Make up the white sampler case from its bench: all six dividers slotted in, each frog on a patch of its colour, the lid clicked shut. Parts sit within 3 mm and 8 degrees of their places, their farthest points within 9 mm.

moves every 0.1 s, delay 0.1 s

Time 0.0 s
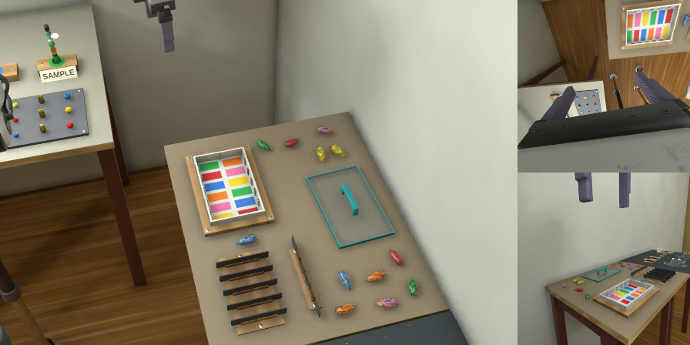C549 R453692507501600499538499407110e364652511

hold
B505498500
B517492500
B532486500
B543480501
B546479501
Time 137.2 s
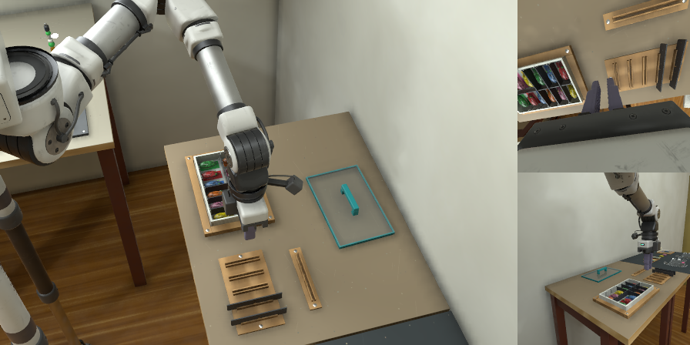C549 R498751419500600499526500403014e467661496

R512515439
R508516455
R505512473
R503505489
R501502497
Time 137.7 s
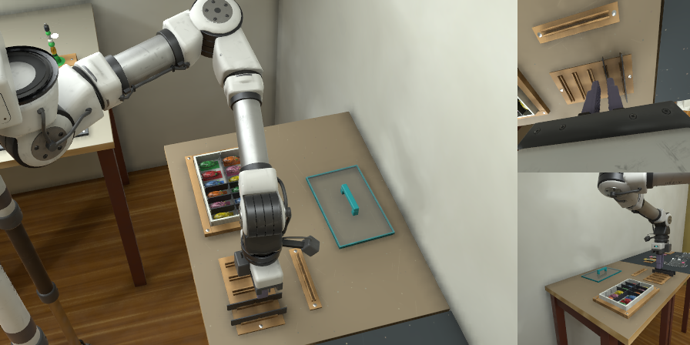C549 R502757396499600499526500403014e483669480

hold
hold
R500500500
R500501500
R500505500
R500509500
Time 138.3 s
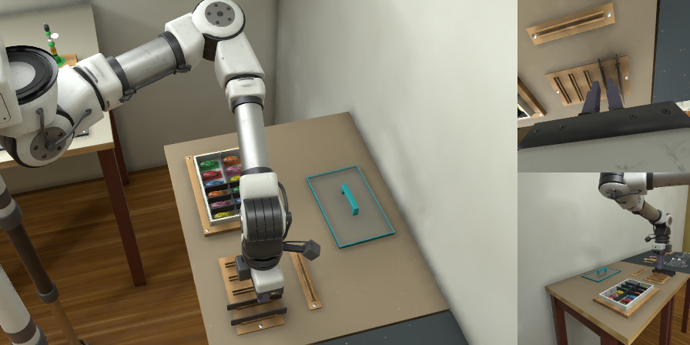C549 R503758396500600499526499403014e483669480

R500510500
R500507500
R500504500
hold
hold
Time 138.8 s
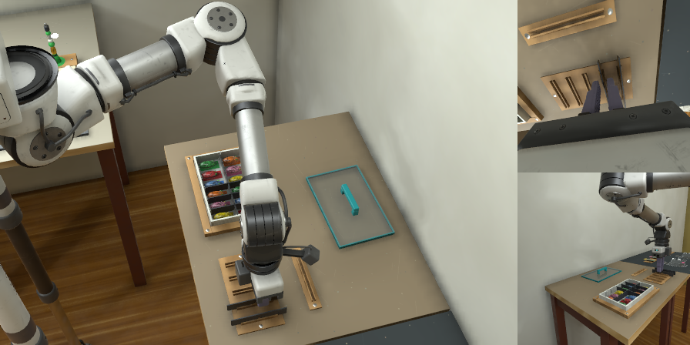C549 R503761396500600499526499403014e484671480

R500500500500500499486
hold
hold
hold
hold
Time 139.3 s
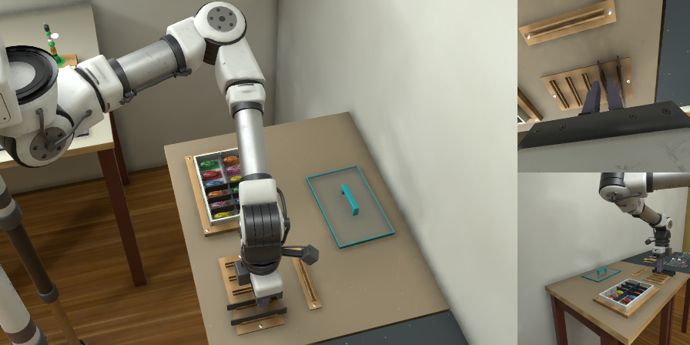C549 R503761396500600499526499403002e484671480

hold
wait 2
R500494500
R500487501
R499479504
R498477510500500501500
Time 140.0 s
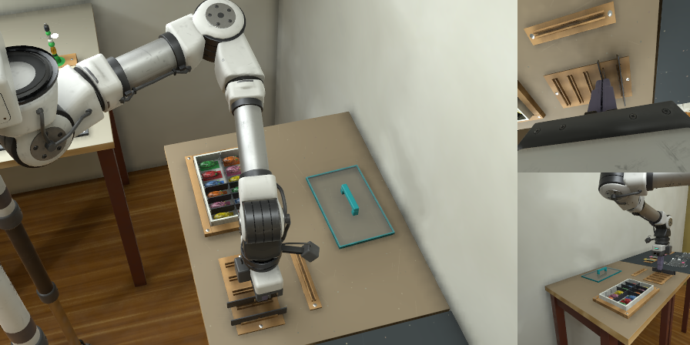C549 R502756397501600499526499403001e483668481

R495484526
R492493542500500501500
R489499556500500502500
R487500563
R487500565500500502500
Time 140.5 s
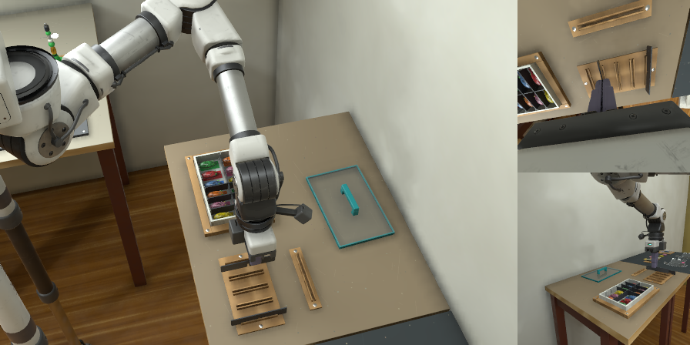C549 R498752418498600499526499403001e465662497

R487500566e440492536
R487500566500500502500
R486501566
R487500566500500502500
R487501565500500502500
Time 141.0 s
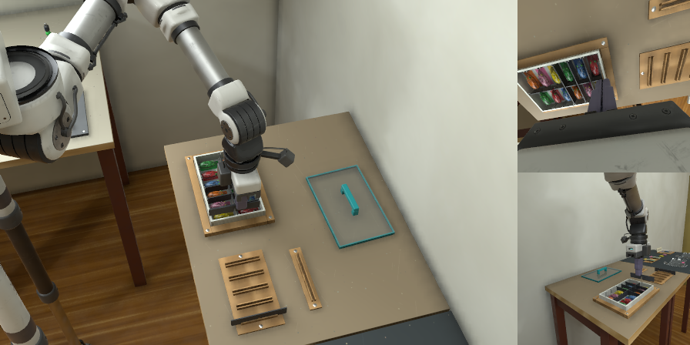C549 R491752451496600498525499403001e435657511

R489502560
R490504552500500501500
R493504536500500501500
R496503520
R499502507
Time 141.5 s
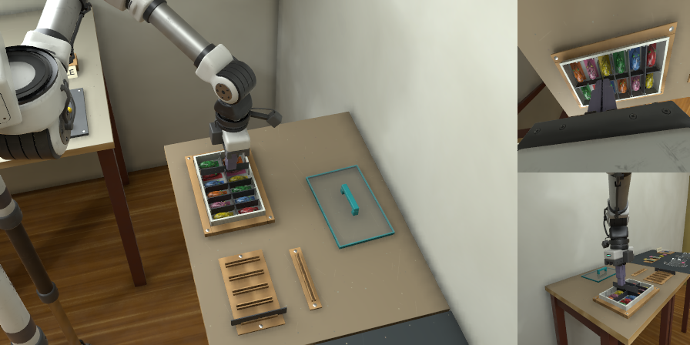C549 R487754473494600497525499403001e418656514

hold
hold
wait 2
R501501500
R501503500
R501504500
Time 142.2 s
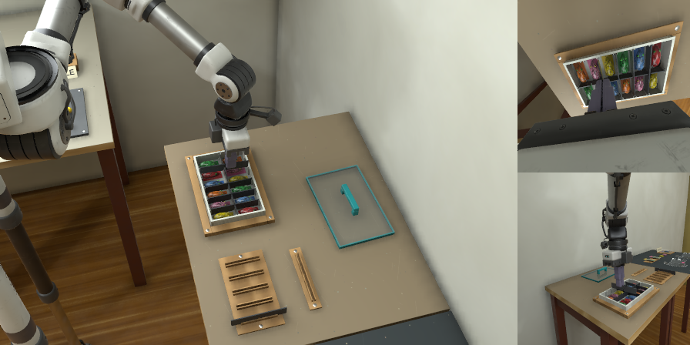C549 R487754474494600498525499403001e418656514

R500504500
R501504500
R502504501
R501504501500500499500
R500505500501500497500
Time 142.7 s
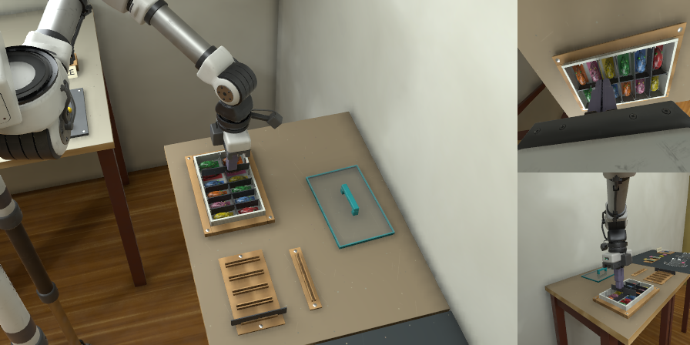C549 R487756474494600498525499403001e419657514

R500506500501500496500
R500506500501500496500
R500507500
R500508500500500498500
R500508500500500499500
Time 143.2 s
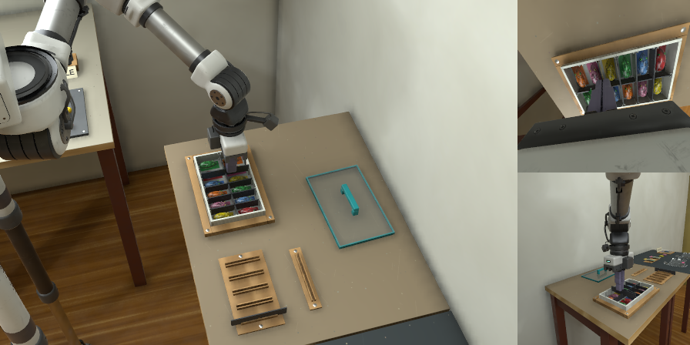C549 R487759474500600499525499403001e417659514

R500508500
R500508500
R501508500
R501506500
R500500500
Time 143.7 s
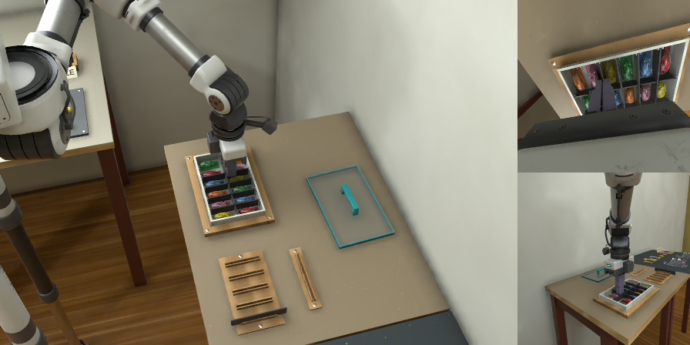C549 R487761474501600499525499403001e417660515

hold
hold
hold
hold
hold
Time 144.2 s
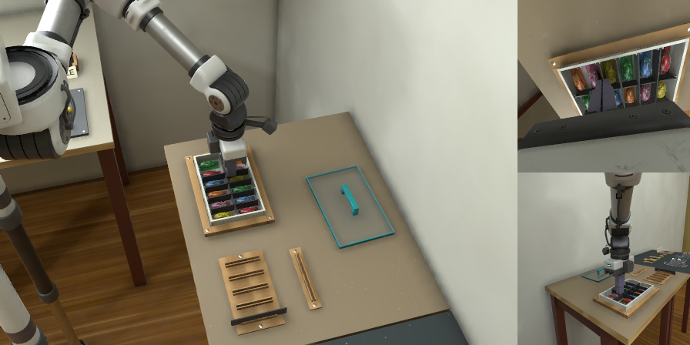C549 R487761474500600499525499403001e417660514

R501501500500500500513
hold
hold
hold
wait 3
R500495500
